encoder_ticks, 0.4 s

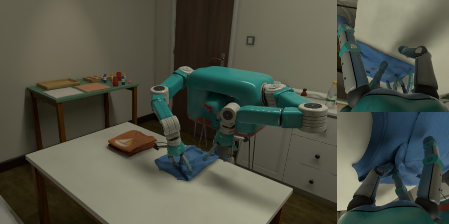R joints 87 6 -76 49 101 -89 -111, 458 45 32, -30 5 -95, -94 18 30, 0, tips 0 -7 126, 76 0 122, 0 5 127, -76 0 121. L joints 77 65 -73 128 -89 77 155, 354 189 91, -3 -13 -99, 23 96 -14, 36, tips 0 24 123, 92 0 112, 0 -25 123, -96 0 109. Torso joints 376. Base. Camera 1294 719 655, -70 -63 -33, -68 73 3
3033,2117,1180,2606,3192,1038,783,0,0,-7,126,76,0,122,0,5,127,-76,0,121,2925,2784,1216,3504,1038,2919,3815,36,0,24,123,92,0,112,0,-25,123,-96,0,109,376,0,0,2048

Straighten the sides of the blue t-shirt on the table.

3024,2147,1181,2644,3187,1038,789,0,0,8,117,76,0,122,0,-17,116,-75,0,122,2925,2784,1216,3504,1038,2919,3815,36,0,25,123,96,0,108,0,-26,123,-96,0,109,376,0,0,2048
